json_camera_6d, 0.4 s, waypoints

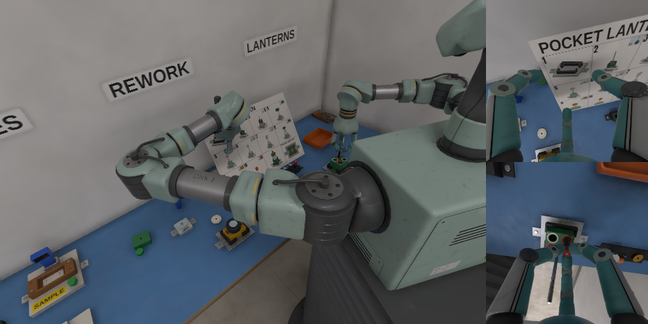R 404 -58 1003, 10 77 62, 95 -27 18, 9, tips 0 -13 146, 11 6 146, -11 6 146. L -76 -90 880, -21 22 95, 63 -71 31, 87, tips 0 52 147, 45 -25 147, -45 -26 147. Base. Camera 717, -10 -77 -63
{"right": {"position": [0.404, -0.058, 1.003], "rotation": [-0.306, -0.573, 0.760, 0.947, -0.268, 0.178], "gripper": 0.009, "thumb": [0.000, -0.013, 0.146], "index": [0.011, 0.006, 0.146], "middle": [-0.011, 0.006, 0.146]}, "left": {"position": [-0.076, -0.090, 0.880], "rotation": [-0.747, -0.664, -0.014, 0.630, -0.714, 0.305], "gripper": 0.087, "thumb": [0.000, 0.052, 0.147], "index": [0.045, -0.025, 0.147], "middle": [-0.045, -0.026, 0.147]}, "base": [0.000, 0.000, 0.000]}

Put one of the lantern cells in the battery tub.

{"right": {"position": [0.405, -0.048, 1.011], "rotation": [-0.306, -0.574, 0.760, 0.947, -0.268, 0.178], "gripper": 0.000, "thumb": [0.000, -0.002, 0.141], "index": [-0.001, -0.002, 0.139], "middle": [0.001, -0.001, 0.139]}, "left": {"position": [-0.076, -0.090, 0.880], "rotation": [-0.748, -0.664, -0.014, 0.629, -0.715, 0.305], "gripper": 0.088, "thumb": [0.000, 0.052, 0.147], "index": [0.045, -0.026, 0.147], "middle": [-0.045, -0.026, 0.146]}, "base": [0.000, 0.000, -0.001]}
